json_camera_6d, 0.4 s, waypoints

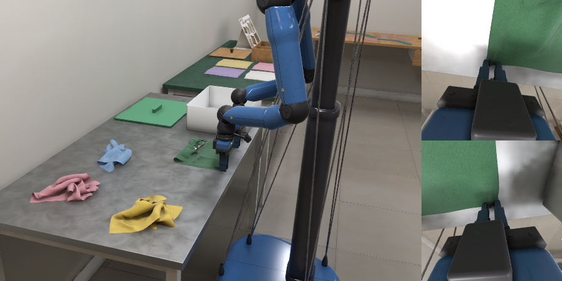R 115 17 2055, -4 93 38, 28 -35 89, 16. L 52 107 1833, -4 92 39, 28 -36 89, 16. Base. Camera 1612, 4 -92 -38
{"right": {"position": [0.115, 0.017, 2.055], "rotation": [-0.960, -0.141, 0.243, 0.278, -0.351, 0.894], "gripper": 0.016}, "left": {"position": [0.052, 0.107, 1.833], "rotation": [-0.958, -0.145, 0.247, 0.283, -0.359, 0.889], "gripper": 0.016}, "base": [0.000, 0.000, 0.000]}

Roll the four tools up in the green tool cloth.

{"right": {"position": [0.115, 0.021, 2.052], "rotation": [-0.960, -0.137, 0.244, 0.277, -0.353, 0.894], "gripper": 0.008}, "left": {"position": [0.054, 0.108, 1.837], "rotation": [-0.958, -0.140, 0.249, 0.283, -0.360, 0.889], "gripper": 0.008}, "base": [0.000, 0.000, 0.000]}
